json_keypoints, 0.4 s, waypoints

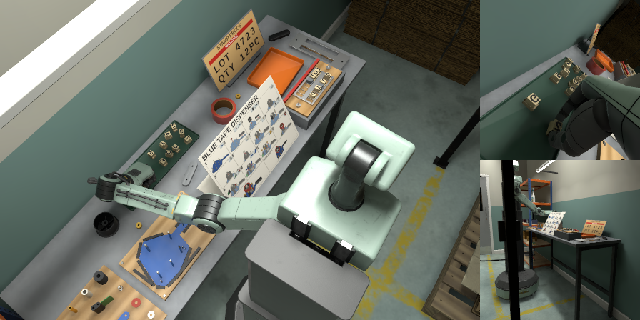R 7 681 883, 2 0 -100, 99 11 2, 7, tips 20 37 148, 21 74 150, 8 53 88, -13 48 78. Base. Camera -364 -37 2296, 40 29 -87, 55 -83 -2
{"arm": {"points": [4.3, 680.8, 1002.7, -6.6, 679.6, 882.4, 20.4, 682.5, 883.0], "thumb": [19.6, 36.9, 148.4], "index": [21.2, 73.6, 149.8], "middle": [8.4, 52.8, 87.6], "ring": [-13.4, 48.2, 77.9]}, "base": [0.0, 0.0, 0.000]}

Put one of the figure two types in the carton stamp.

{"arm": {"points": [11.8, 676.9, 1065.5, 5.2, 676.7, 945.3, 25.0, 679.2, 945.9], "thumb": [20.7, 48.2, 145.5], "index": [23.2, 61.6, 146.8], "middle": [8.4, 52.8, 81.0], "ring": [-13.4, 48.2, 72.2]}, "base": [-0.1, 0.0, 0.000]}
